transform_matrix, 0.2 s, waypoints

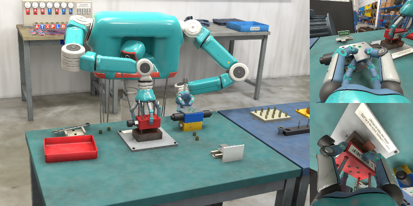R 465 -26 83, 19 3 -98, -17 98 -1, 84, tips 0 -48 123, 11 0 122, 0 49 123, -53 0 123. L 337 187 82, 98 -19 -5, -10 -71 69, 27, tips 0 20 123, 20 0 123, 0 -20 123, -20 0 123. Base. Camera 1971 -357 707, -92 22 -34, 22 97 5
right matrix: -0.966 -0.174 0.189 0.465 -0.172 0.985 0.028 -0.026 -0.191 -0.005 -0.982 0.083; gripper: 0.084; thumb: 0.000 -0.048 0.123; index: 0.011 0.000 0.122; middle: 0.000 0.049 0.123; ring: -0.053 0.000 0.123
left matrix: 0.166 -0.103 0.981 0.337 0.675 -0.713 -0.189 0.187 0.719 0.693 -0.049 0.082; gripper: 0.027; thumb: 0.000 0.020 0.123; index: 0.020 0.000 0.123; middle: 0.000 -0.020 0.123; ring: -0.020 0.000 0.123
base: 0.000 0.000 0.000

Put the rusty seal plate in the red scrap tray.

right matrix: -0.966 -0.173 0.193 0.465 -0.171 0.985 0.028 -0.026 -0.195 -0.006 -0.981 0.115; gripper: 0.069; thumb: 0.000 -0.008 0.110; index: -0.028 0.000 0.082; middle: 0.000 -0.005 0.099; ring: 0.002 0.000 0.103
left matrix: 0.166 -0.103 0.981 0.320 0.675 -0.714 -0.189 0.188 0.719 0.693 -0.049 0.083; gripper: 0.026; index: 0.019 0.000 0.123; ring: -0.019 0.000 0.123
